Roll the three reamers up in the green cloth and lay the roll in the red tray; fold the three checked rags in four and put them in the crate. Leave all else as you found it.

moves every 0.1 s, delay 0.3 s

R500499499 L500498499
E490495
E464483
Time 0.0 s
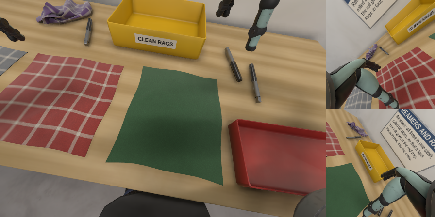C560 R531521306500600500481500598081t513490603i518589604m503590605e606502279 L432536299500600500519500402080t513510603i518411604m503410605e377521241 E488539

E433468
L501499499 E411457
R501498499 E407455
E425464
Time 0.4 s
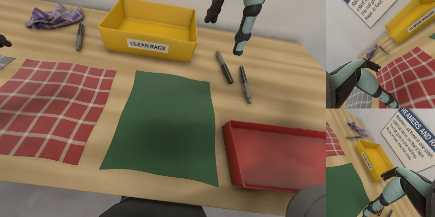C557 R524522307500600500474500596081t513490603i518589604m503590605e601503287 L427537293500600500527500404080t513510603i518411604m503410605e377522231 E484536

hold
hold
hold
hold
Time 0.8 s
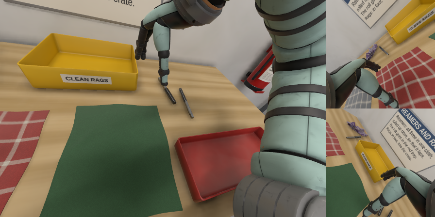C542 R497526308500600500442500581081t513490603i518589604m503590605e576507315 L410542261500600500558500419080t513510603i518411604m503410605e384527186 E462526

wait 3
E505497
E526487
E557471
E589455
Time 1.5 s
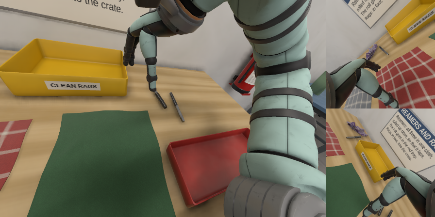C540 R494527307500600500439500579081t513490603i518589604m503590605e572508318 L409542257500600500561500421080t513510603i518411604m503410605e386527181 E460525

E609445
E613444
E598451
E568466
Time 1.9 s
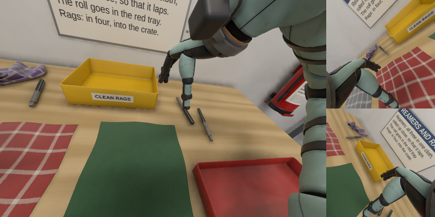C536 R515528305500600500461500592081t513490603i518589604m503590605e593509295 L420543278500600500539500408080t513510603i518411604m503410605e378528209 E475517

hold
hold
hold
hold
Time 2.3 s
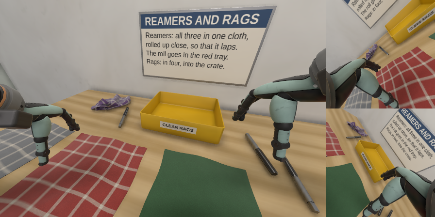C527 R543531291500600500497500600081t513490603i518589604m503590605e613512254 L444547301500600500503500400080t513510603i518411604m503410605e381532253 E498506

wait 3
E510505
E535517
E568535
E599551
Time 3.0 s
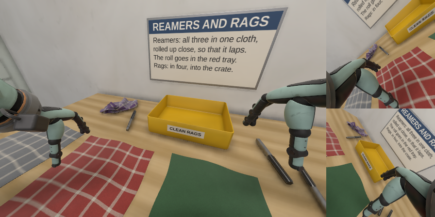C527 R545531290500600500500500600081t513490603i518589604m503590605e613513250 L447547302500600500500500400080t513510603i518411604m503410605e382532256 E500505

E618560
E621562
E607555
E577539
